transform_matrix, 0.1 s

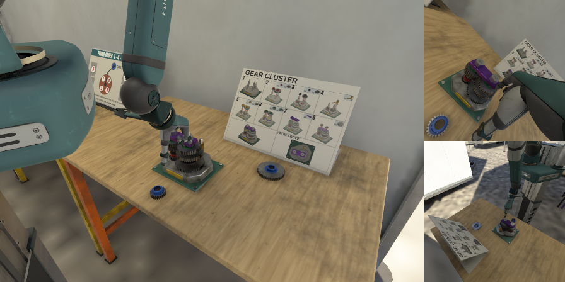R 320 198 148, 0 0 -100, 82 57 0, 72, tips 16 -13 123, 16 105 124, 6 44 74. Base. Camera 174 -351 529, 35 77 -53, 90 -43 -2
matrix: -0.567 0.824 0.001 0.320 0.824 0.567 0.003 0.198 0.002 0.003 -1.000 0.148; gripper: 0.072; thumb: 0.016 -0.013 0.123; index: 0.016 0.105 0.124; middle: 0.006 0.044 0.074
base: 0.000 0.000 0.000

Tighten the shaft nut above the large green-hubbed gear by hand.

matrix: -0.567 0.824 0.001 0.320 0.824 0.567 0.001 0.198 0.000 0.002 -1.000 0.148; thumb: 0.015 -0.012 0.123; index: 0.015 0.106 0.124
